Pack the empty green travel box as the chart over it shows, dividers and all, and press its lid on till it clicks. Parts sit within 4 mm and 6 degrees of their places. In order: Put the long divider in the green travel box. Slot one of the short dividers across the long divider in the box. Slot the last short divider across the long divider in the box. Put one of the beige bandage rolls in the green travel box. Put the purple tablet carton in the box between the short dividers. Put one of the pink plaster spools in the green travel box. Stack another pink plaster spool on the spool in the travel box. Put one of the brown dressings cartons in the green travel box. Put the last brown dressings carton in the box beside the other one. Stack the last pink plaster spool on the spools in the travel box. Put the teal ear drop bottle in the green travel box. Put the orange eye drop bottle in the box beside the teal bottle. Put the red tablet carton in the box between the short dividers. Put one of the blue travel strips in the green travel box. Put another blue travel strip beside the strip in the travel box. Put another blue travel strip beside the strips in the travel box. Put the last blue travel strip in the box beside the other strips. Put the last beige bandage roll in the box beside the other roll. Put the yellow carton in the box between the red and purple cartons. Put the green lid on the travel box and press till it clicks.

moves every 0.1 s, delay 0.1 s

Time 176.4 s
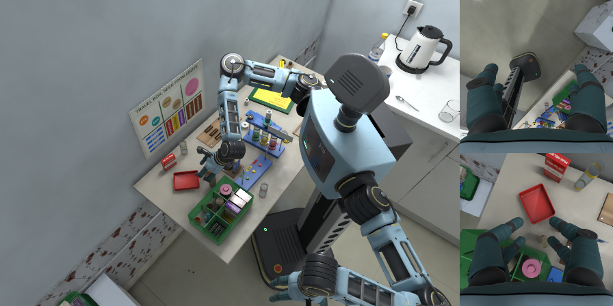C556 R478766406448585512522500597038t518473631i519527631m481527631r481473631e507691467 L546721281500600501401500513112t519566631i519434631m481434631r481566631e613700267

R503502530500455510500e538509574
R504503523498455510500e548524574
R504504520496456510500e558534571
R503506519495457509500e563531559
R502508518494459508500e557522544
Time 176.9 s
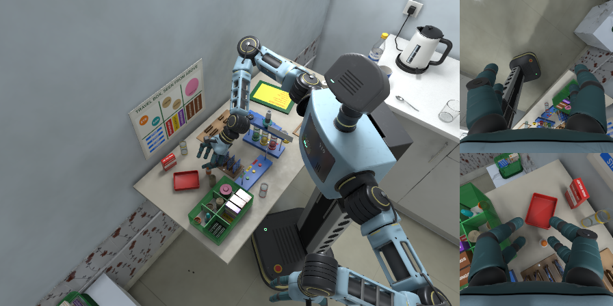C556 R479767416442576471455500589038t518473631i519527631m481527631r481473631e525697499 L546721281500600501401500513112t519566631i519434631m481434631r481566631e613700267

R500511515495467507500e540513526
R499513510495476505500
R499512506497487503500
R500510503
R501507501
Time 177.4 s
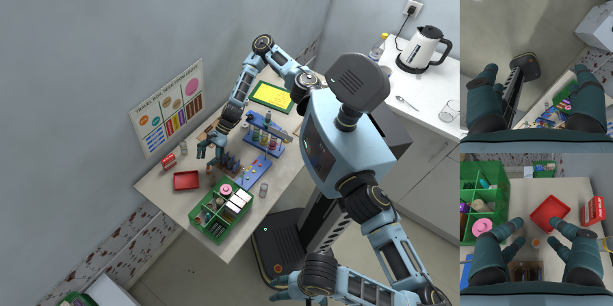C556 R480772421453568444423500564038t518473631i519527631m481527631r481473631e542703511 L546721281500600501401500513112t519566631i519434631m481434631r481566631e613700267

R501504501
hold
hold
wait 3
R501500500
R501500499
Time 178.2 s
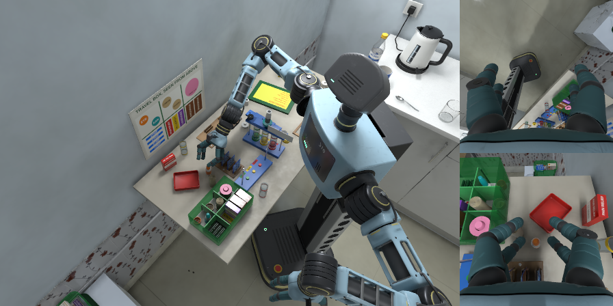C556 R480773421453568444423500564038t518473631i519527631m481527631r481473631e542703511 L546721281500600501401500513112t519566631i519434631m481434631r481566631e613700267

hold
hold
hold
R500510500t500504500i500495500m500494500r500505500
R500520499499499500500
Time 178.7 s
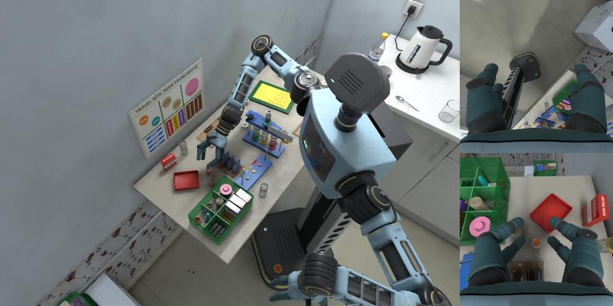C556 R480773420453568444423500564038t518473631i519527631m481527631r481473631e541703511 L546721281500600501401500513112t519566631i519434631m481434631r481566631e613700267

R500525499t500504500i500494500m500494500r500505500
R501521499t500504500i500495500m500496500r500504500
R501513500t500503499i500494498m500494498r500506498
Rt500510497i500484494m500484494r500516494
Rt500502500i500495499m500495499r500504499
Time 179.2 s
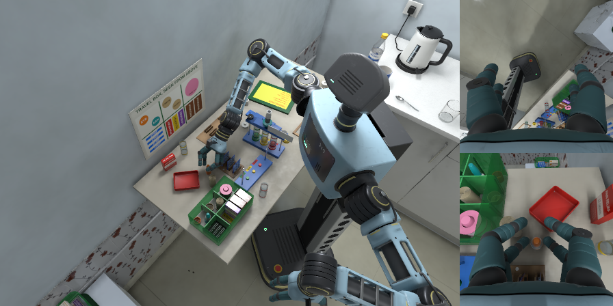C556 R479782420454568443423500563022t518480630i519518630m481518630r481482630e538706509 L546721281500600501401500513112t519566631i519434631m481434631r481566631e613700267

Rt500506499i500490497m500491497r500509497
Rt500496502i500508503m500507502r500494502
Rt500502501i500501502m500505502r500495502
Ri500501503m500504502
Rt500504501
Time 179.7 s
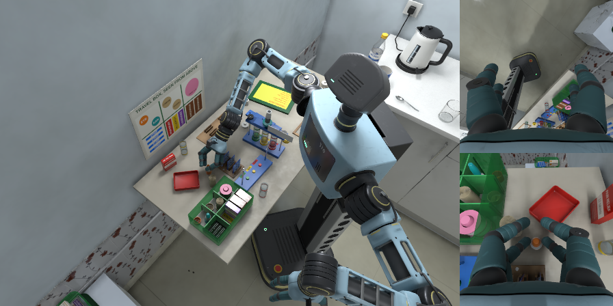C556 R479782420454568443423500564014t518484631i519514630m481518631r481482631e538706509 L546721281500600501401500513112t519566631i519434631m481434631r481566631e613700267

Rt500504500i500496500
Rt500505500i500495500
Rt500505500i500495500
Rt500505500i500495500
Rt500505500i500495500
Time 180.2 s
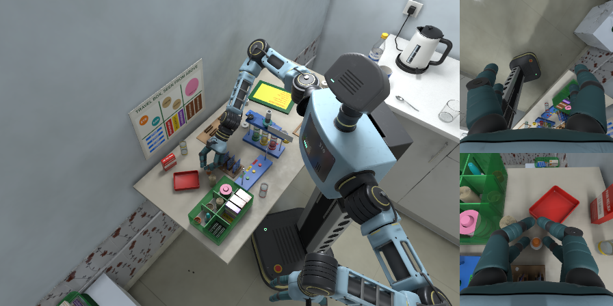C556 R479782420454568443423500564001t518491631i519508631m481518631r481481631e538706509 L546721281500600501401500513112t519566631i519434631m481434631r481566631e613700267

Rt500501499i500498499m500496499r500503499
Rt500504498i500492497m500490497r500509498
Rt500503500i500497500m500494500r500505500
Ri500498500m500496501r500503501
Rt500502499i500496498m500498499r500502499
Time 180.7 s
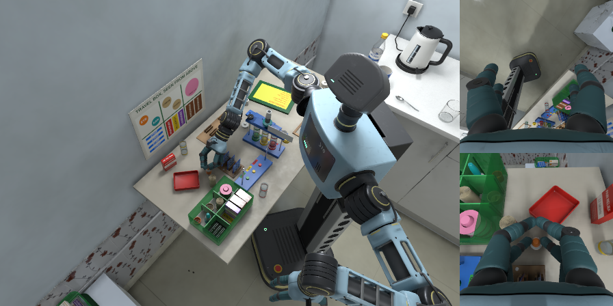C556 R479782420454568443423500564000t518493632i519506632m481514631r481484631e538706508 L546721281500600501401500513112t519566631i519434631m481434631r481566631e613700267

Ri500494497m500497498r500503498
hold
Rr500503499
R501498501
R501487501
R501472500
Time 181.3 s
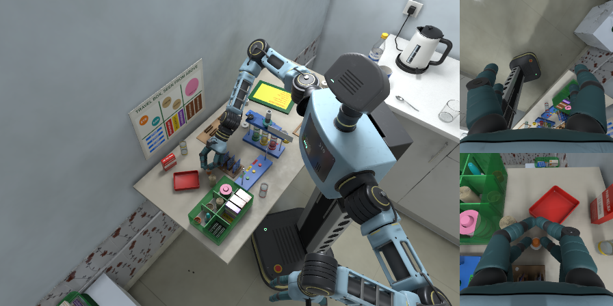C556 R479782420454568443423500564000t518493631i519505631m481513631r481484630e538706509 L546721281500600501401500513112t519566631i519434631m481434631r481566631e613700267

R500452494500501501500
R500439485500503501500
R498438468500507501500
R496445452499511500500
R492458437499515501500
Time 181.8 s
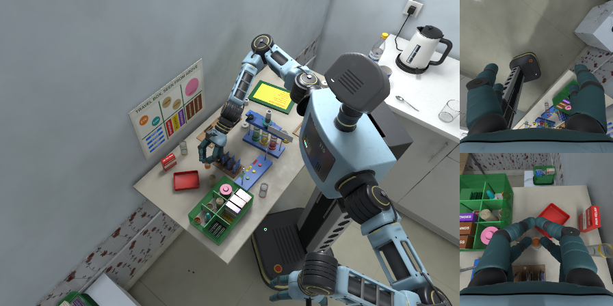C556 R479762415451568445425500566000t518493631i519505631m481513630r481485630e539702510 L546721281500600500401500513112t519566631i519434631m481434631r481566631e613700267

R490468428498518502500i500496498
R489478426498521502500
R489487427497525503500
R491500428498532504500e454508392
R494512430498538504500e469516380
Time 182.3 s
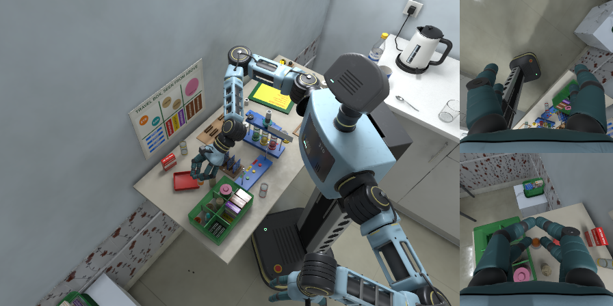C556 R472749386437567460447500584000t518493631i519505631m481514630r481485630e513699483 L545721281500600500401500513112t519566631i519434631m481434631r481566631e613700267

R499521442498534504500e486520394
R502525459498525504500
R503523480499514503500
R501516494
R500510502t500502499
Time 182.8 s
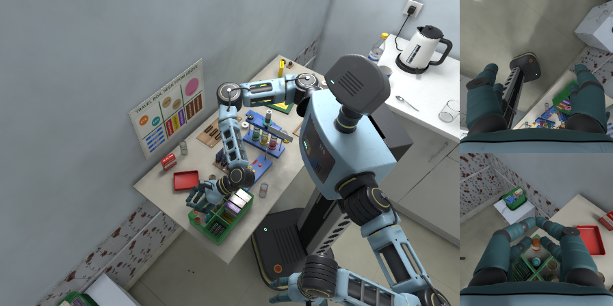C556 R470757363423563490488500599000t518493631i519506631m481514630r481485630e504706444 L546721280500600501401500513112t519566631i519434631m481434631r481566631e613700267

R500505502
hold
hold
hold
hold
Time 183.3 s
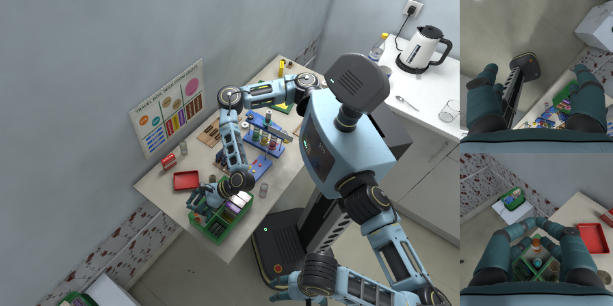C556 R470760363422562491489500599000t518493631i519505631m481514630r481485630e505708442 L546721280500600501401500513112t519566631i519434631m481434631r481566631e613700267

hold
Ri500497498
hold
R501500502
Rt500501499
hold
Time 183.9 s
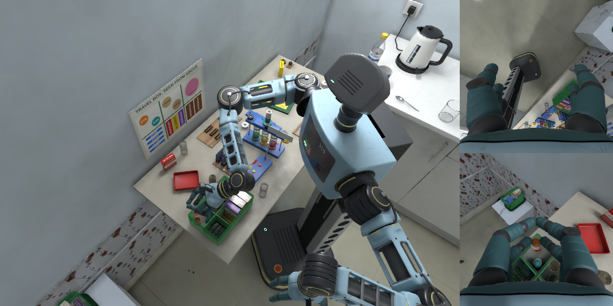C556 R470760363422562491489500599000t518493631i519506631m481514630r481485630e505708442 L546721280500600501401500513112t519566631i519434631m481434631r481566631e613700267

R501499502
hold
hold
Rt500502499
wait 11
Ri500496499
hold
hold
hold
R504512501501500507500e501497490
R508525501502500513500e504498476
R509537500502500514500e506498469
R506539500501500511500e507499470
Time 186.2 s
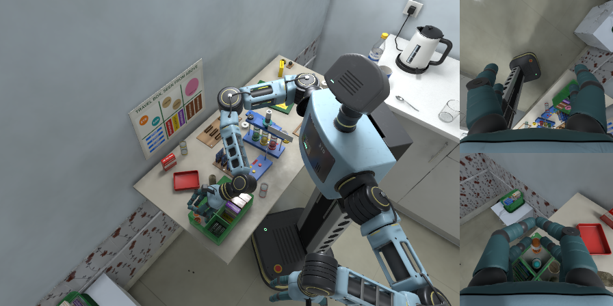C556 R471763363418557492489498599000t518492630i519505631m481514630r481485630e505707439 L546721281500600501401500513112t519566631i519434631m481434631r481566631e613700267

R503531501501500506500e506503479
R502519502e504504488
hold
R501503502i500497498
hold
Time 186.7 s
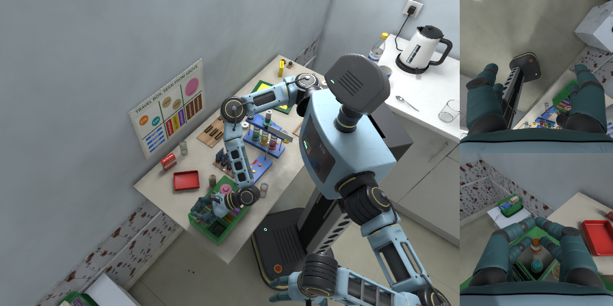C556 R472775363413549493489495599000t518492630i519505631m481514630r481485630e507708431 L546721280500600501401500513112t519566631i519434631m481434631r481566631e613700267

R501500501
hold
hold
hold
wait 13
R501502501500500501500
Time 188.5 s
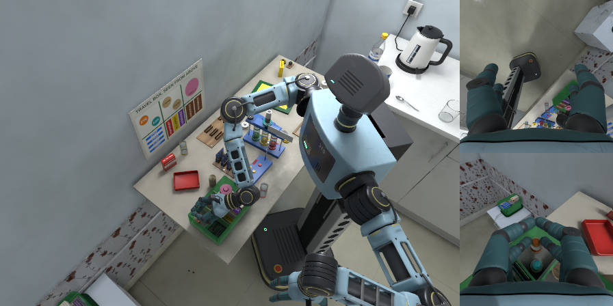C556 R472776363413549493489495599000t518492630i519505630m481514630r481485630e507708431 L546721280500600501401500513112t519566631i519434631m481434631r481566631e613700267

R501505502499501502500
R502506502
R502504501499500499500
R499502502499500495500
R496500503498500492500
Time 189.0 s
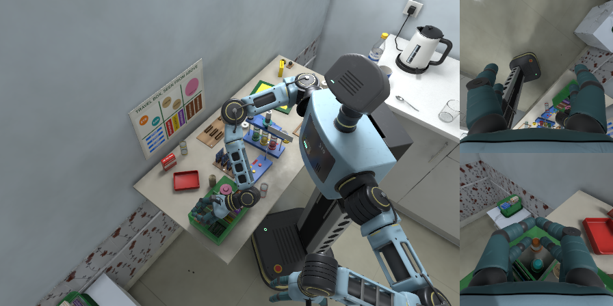C556 R472778363413549493490496599000t518492630i519505630m481514630r481485630e507710430 L546721280500600501401500513112t519566631i519434631m481434631r481566631e613700267

R493499503497500489500
R492499504497500489500
R494498503498499492500
hold
hold
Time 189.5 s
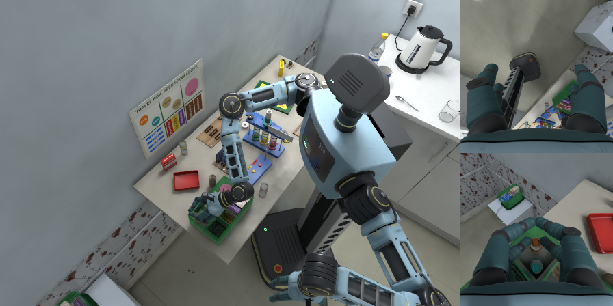C556 R470778364420560491489501599000t518492630i519505630m481514630r481485630e506708435 L546721281500600501401500513112t519566631i519434631m481434631r481566631e613700267

hold
hold
hold
hold
hold
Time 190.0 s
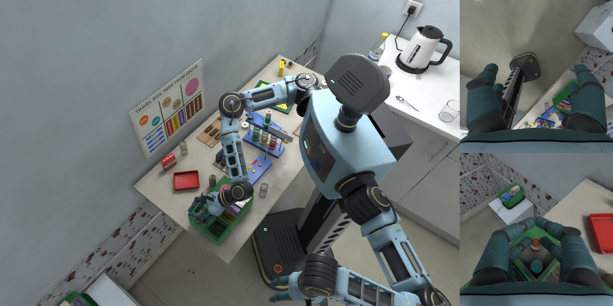C556 R470778364421560491489501599000t518492630i519505630m481514630r481485630e506708436 L546721280500600501401500513112t519566631i519434631m481434631r481566631e613700267

Rt501500500i500499499m500498499r500502499
Rt500494500i500506500m500502500r500499500
Rt500490501i500512501m500505501r500497501
Rt500490501i500513501
hold
Rt500498500i500504500m500502500
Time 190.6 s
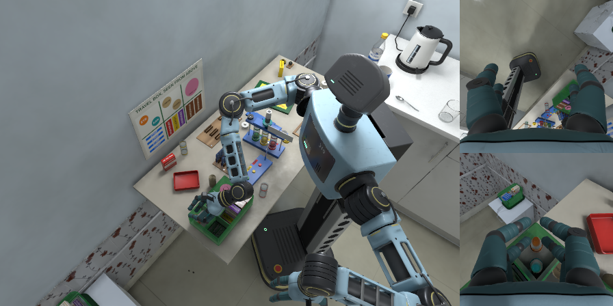C556 R470778364421560491489501599015t518483631i519515631m481517631r481483631e506708436 L546721280500600501401500513112t519566631i519434631m481434631r481566631e613700267

Rr500499500
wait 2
Rm500502500
R501495501
R501488501
R500483502
R500482502
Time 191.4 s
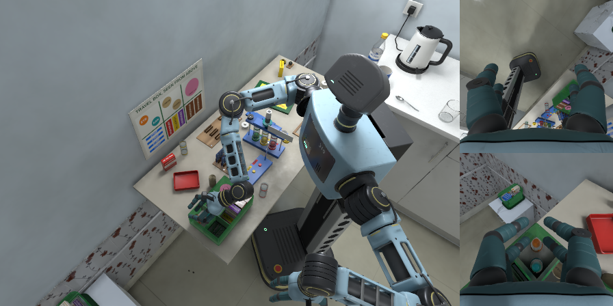C556 R470776364421560491489501599021t518481631i519519631m481519631r481481631e505707436 L546721280500600501401500513112t519566631i519434631m481434631r481566631e613700267

R501486502m500500501
Rm500499500
Rm500499500
hold
hold
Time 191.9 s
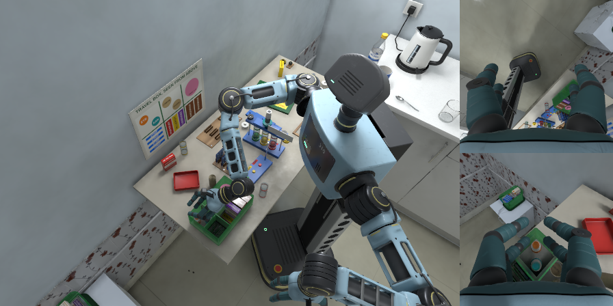C556 R470771364421560491489501599021t518481631i519519631m481519631r481481631e505704437 L546721280500600501401500513112t519566631i519434631m481434631r481566631e613700267

R498491507501498496500t500495500i500505500m500505500r500495500
R495484516503495491500
R489483532507489481500m500504500
R483488547510484473500
R477493560513480469500
R472497568515480469500
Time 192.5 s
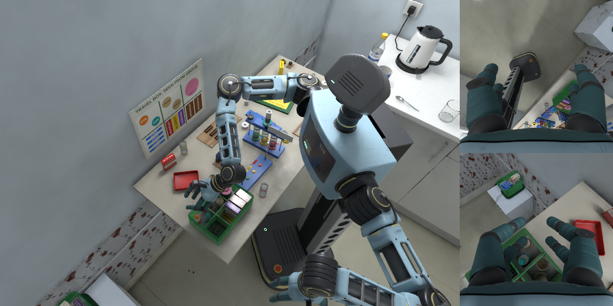C556 R467767373435575488478497598031t519477631i519523631m481524631r481477631e504697451 L546721280500600501401500513112t519566631i519434631m481434631r481566631e613700267

R468500571514482474500
R464502570513485478500
R461503569512487482500
R459504569513488484500
R458506568514488485500
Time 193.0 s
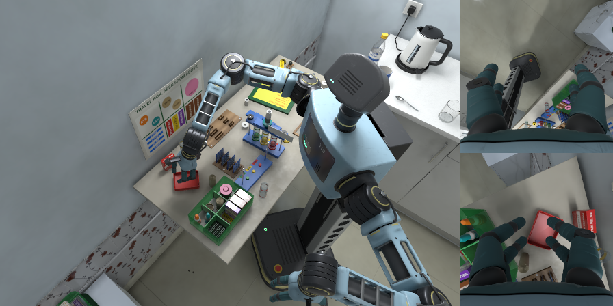C556 R454768403471595492452492587031t519476631i519524631m481524631r481476631e507694471 L546721280500600501401500513112t519566631i519434631m481434631r481566631e614700267

R459508565514488486500
R466512553512490489500
R476514539510492493500
R487514522
R496512510
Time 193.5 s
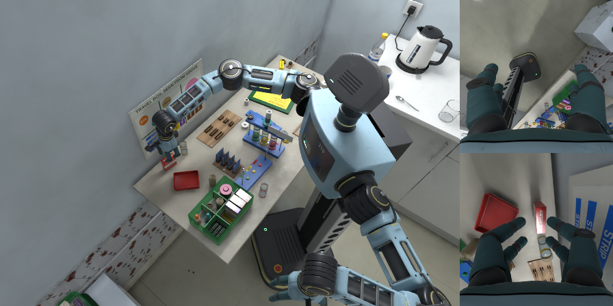C556 R438772429491599506436490576031t519476631i519524631m481524631r481476631e506699467 L546721281500600500401500513112t519566631i519434631m481434631r481566631e614700267

R500507503
R501504501501500500500
hold
hold
hold
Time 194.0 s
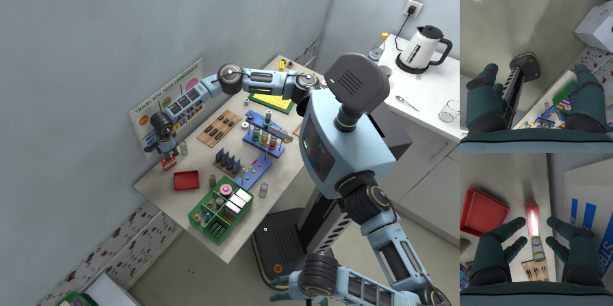C556 R437775432492599509435488575031t519476631i519524631m481524631r481476631e505701464 L546721281500600501401500513112t519566631i519434631m481434631r481566631e614700267

hold
hold
hold
R501510500t500501500i500498500m500498500r500502500
R501520499i500499500m500499500r500501500
R502524499
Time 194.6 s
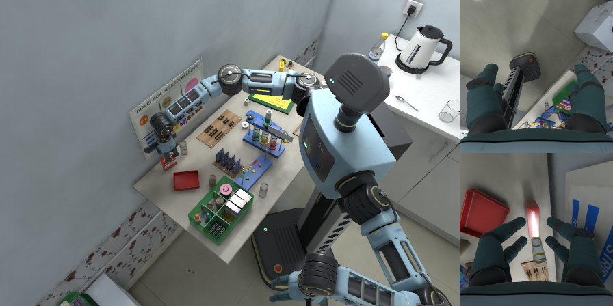C556 R437777431492599509435488575030t519477631i519523631m481523631r481477631e505702464 L546721281500600501401500513112t519566631i519434631m481434631r481566631e614700267

R502521500
R501512501499500501500
R501506501
hold
hold
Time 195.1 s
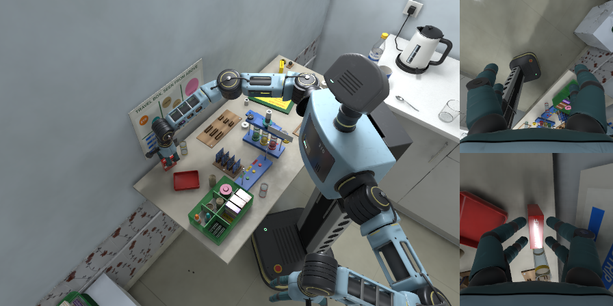C556 R437784431492599509435488575029t519477631i519523631m481523631r481477631e505706462 L546721281500600501401500513112t519566631i519434631m481434631r481566631e614700267

hold
Rt500505500i500495500m500495500r500506500
hold
Rt500505500i500495500m500495500r500506500
Rt500505500i500495500m500495500r500506500
Rt500501499i500498499m500498499r500502499
Rt500504498i500493497m500493497r500507497
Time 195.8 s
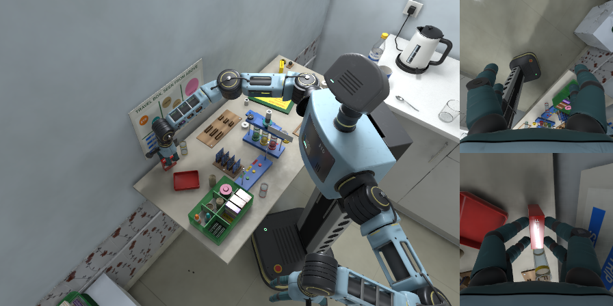C556 R437784431492599509435488575020t519483631i519518631m481519632r481483632e505706462 L546721281500600501401500513112t519566631i519434631m481434631r481566631e614700267

Rt500505498i500491497m500491497r500509497
Rr500509497
R502497501i500493498
R502487501
R503475500
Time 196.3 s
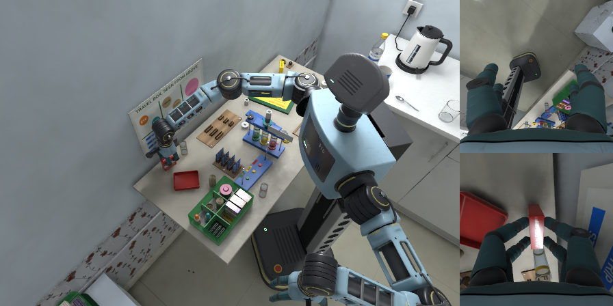C556 R437784431492599509435488575018t519483631i519517631m481517631r481483631e505706462 L546721281500600501401500513112t519566631i519434631m481434631r481566631e614700267

R510464494500503500500
R521461486500508500500e502475510
R537464474500515500500e503473510
R551469464500521500500e503475507
R560476456500524499500e501479498
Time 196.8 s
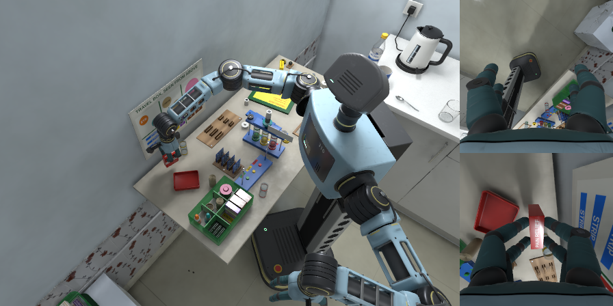C556 R443771426492599509441488580018t519483631i519517631m481517631r481483631e506697467 L546721281500600501401500513112t519566631i519434631m481434631r481566631e614700267

R563480453500526499500
R563482451500528499500
R561481450500530499500
R557479447499532499500
R554478444499535499500
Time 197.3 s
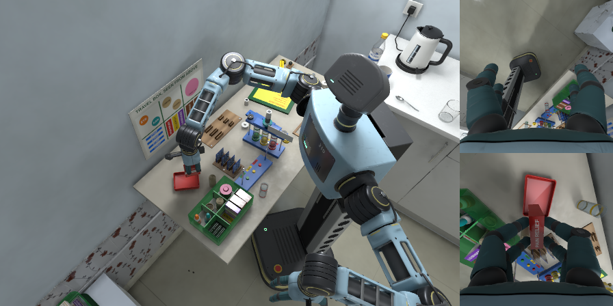C556 R468761405496599512477488597018t519483631i519517631m481517631r481483631e506689464 L546721280500600501401500513112t519566631i519434631m481434631r481566631e613700267

R550480440499538499500
R548485438500540499500e502490448
R546495437500542499500
R544505439499541500500
R536515451499534500500
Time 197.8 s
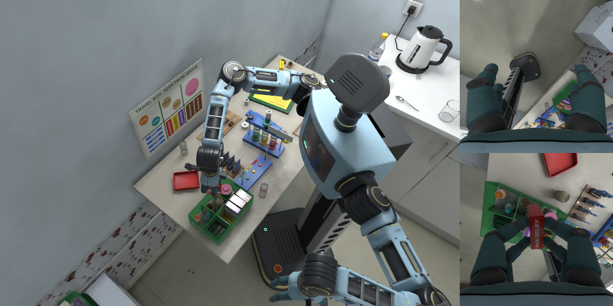C556 R489754378503599512533488594018t519483631i519517631m481517631r481483631e506684444 L546721280500600500401500513112t519566631i519434631m481434631r481566631e613700267

R526521466499524500500
R515519482499514500500
R506514494
R502508500
R501504501499500500500
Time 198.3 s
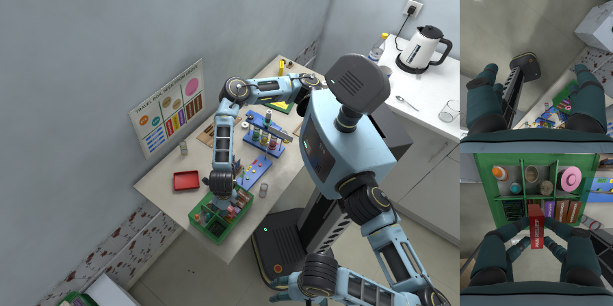C556 R499761362507599510563488577018t519483631i519517631m481517631r481483631e508688431 L546721280500600501401500513112t519566631i519434631m481434631r481566631e613700267

R501501501
hold
hold
hold
hold
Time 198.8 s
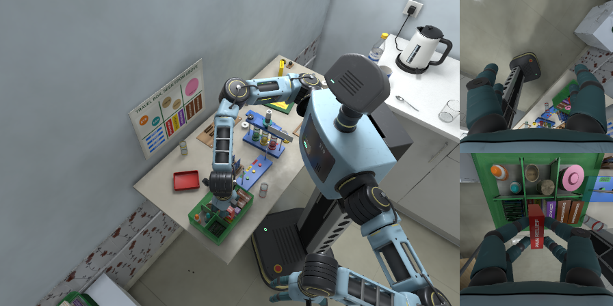C556 R499762362507599509563489577018t519483631i519517631m481517631r481483631e507688431 L546721280500600501401500513112t519566631i519434631m481434631r481566631e613700267

R499507502498500499500
R499514502
R499519502498500499500
R500519502
R500519501
R501520501
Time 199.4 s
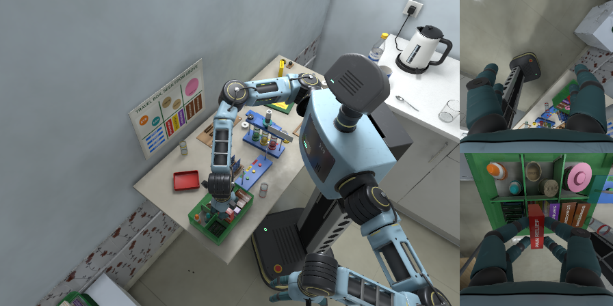C556 R499768362508599507563489577018t519483631i519517631m481517631r481483631e507692431 L546721280500600501401500513112t519566631i519434631m481434631r481566631e613700267

R501524501
R501527501
R500526501
R500523500
R500514500
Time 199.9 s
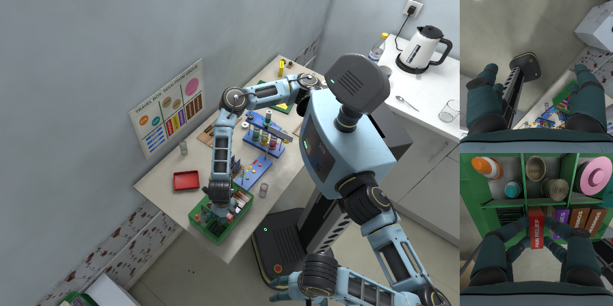C556 R499779362508599507563489577018t519483631i519517631m481517631r481483631e507698430 L546721280500600501401500513112t519566631i519434631m481434631r481566631e613700267

hold
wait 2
Rt500503499i500495498m500494498r500507497
Rt500501499i500498499m500498499r500502499
Rt500499500i500501500m500501500r500499500
Rt500497500i500503500m500503500r500497500
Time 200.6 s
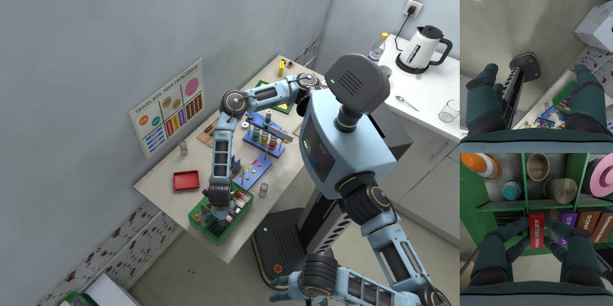C556 R498782362508599507563490577019t519483631i519518631m481518631r481483631e507700429 L546721280500600501401500513112t519566631i519434631m481434631r481566631e613700267

Rt500496500i500504500m500504500r500496500
Rt500497500i500503500m500503500r500497500
Rr500497500
hold
R501498501
R501491501
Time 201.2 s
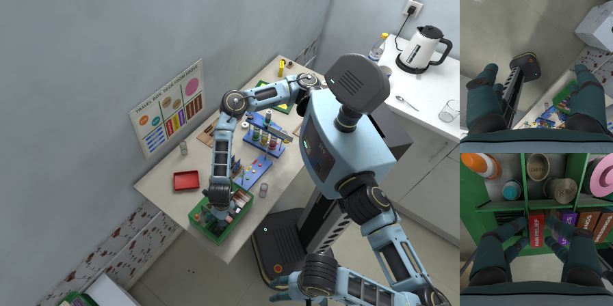C556 R498782362508599507563490577027t519479631i519522631m481522631r481478631e507700429 L546721280500600501401500513112t519566631i519434631m481434631r481566631e613700267

R501483501
R501478502
R501478502
R501484502
R501492501
